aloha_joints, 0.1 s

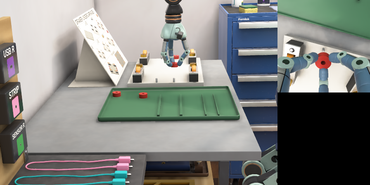R joints -9 15 110 -2 44 18, 425 68 856, 0 1 -100, 99 -14 0, 23, tips 0 -20 146, 16 10 145, -17 9 145. Torso joints 159. Base. Camera 217 1754 1238, 19 -94 -28, -98 -19 -4
[-0.153, 0.254, 1.913, -0.036, 0.776, 0.319, 0.16, 0.000, -0.020, 0.146, 0.016, 0.010, 0.145, -0.017, 0.009, 0.145, 0.159, 0.000, 0.000, 0.000]

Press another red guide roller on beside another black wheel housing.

[-0.146, 0.293, 1.923, -0.047, 0.722, 0.335, 0.06, 0.000, -0.011, 0.143, 0.007, 0.004, 0.141, -0.008, 0.003, 0.141, 0.159, 0.000, 0.000, 0.000]
